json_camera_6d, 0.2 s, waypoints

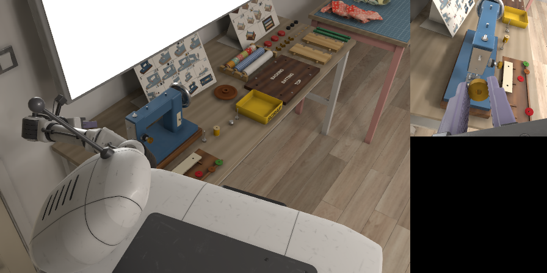R -384 -39 1424, 48 -7 87, 87 -6 -49, 22. Base. Camera 1266, 0 -75 -66
{"arm": {"position": [-0.384, -0.039, 1.424], "rotation": [-0.088, -0.996, -0.029, 0.872, -0.063, -0.486], "gripper": 0.022}, "base": [0.000, 0.000, 0.000]}

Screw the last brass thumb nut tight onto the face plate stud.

{"arm": {"position": [-0.384, -0.039, 1.424], "rotation": [-0.081, -0.996, -0.025, 0.875, -0.059, -0.480], "gripper": 0.018}, "base": [0.000, 0.001, 0.001]}
